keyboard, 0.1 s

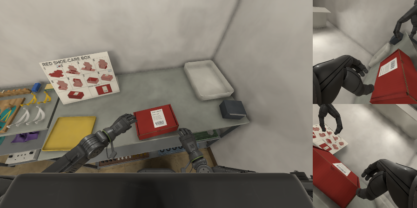R 123 594 200, -24 70 68, -23 -72 66, 30, tips 12 18 104, 18 61 106, 3 61 105, -11 61 102, -24 63 92. L -122 541 242, 31 80 51, -63 58 -52, 30, tips 13 -18 105, 18 -61 105, 3 -60 105, -10 -61 102, -23 -63 92. Base. Head 0 56. Camera 713, 0 83 56, 100 0 0

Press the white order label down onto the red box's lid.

R> d1 r2 L> a2 r1 s1 x1
